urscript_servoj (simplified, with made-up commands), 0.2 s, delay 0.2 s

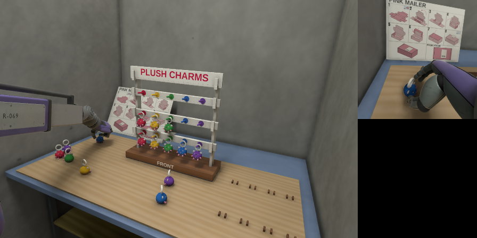R joints -29 74 217 -20 -30 72, 780 395 56, 16 47 -87, 95 -32 0, 46, tips 15 17 122, 24 78 123, 7 79 123, -8 31 79, -18 32 70. Torso joints 695. Base. Camera 16 -500 515, 84 46 -30, 49 -87 4
servoj([-0.5023, 1.2919, 0.217, -0.3544, -0.5268, 1.2492])
rq_move(128)
set_thumb([0.015, 0.017, 0.122])
set_index([0.024, 0.078, 0.123])
set_middle([0.007, 0.079, 0.123])
set_ring([-0.008, 0.031, 0.079])
set_little([-0.018, 0.032, 0.070])
set_torso([0.695])
set_base([0.000, 0.000, 0.0000])

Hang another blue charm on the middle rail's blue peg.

servoj([-0.5145, 1.2646, 0.232, -0.4012, -0.5050, 1.2976])
rq_move(167)
set_thumb([0.015, 0.026, 0.122])
set_index([0.024, 0.069, 0.123])
set_middle([0.007, 0.071, 0.123])
set_ring([-0.008, 0.031, 0.077])
set_little([-0.018, 0.033, 0.071])
